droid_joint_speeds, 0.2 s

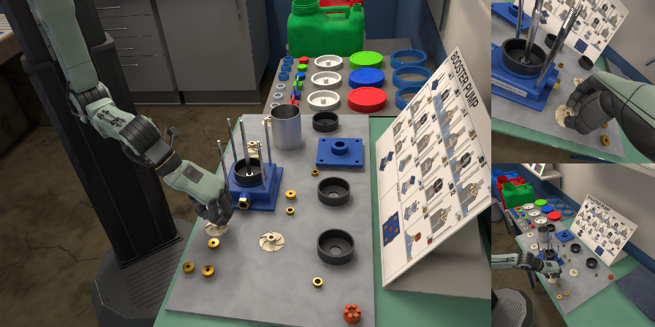R joints -9 -7 111 18 -72 -31, 488 141 852, -1 0 -100, 78 62 -1, 20, tips 20 37 148, 31 76 150, 8 76 150, -13 48 80. Torso joints 730. Base. Camera 1186 -53 1548, -73 31 -61, 48 87 -13

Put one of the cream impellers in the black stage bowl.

[0.00, -0.01, -0.14, 0.00, 0.15, -0.03, 0.82, 0.000, 0.000, 0.000, 0.000, 0.000, 0.000, 0.000, 0.000, 0.000, 0.000, 0.000, 0.000, 0.000, 0.000, 0.000, 0.00]
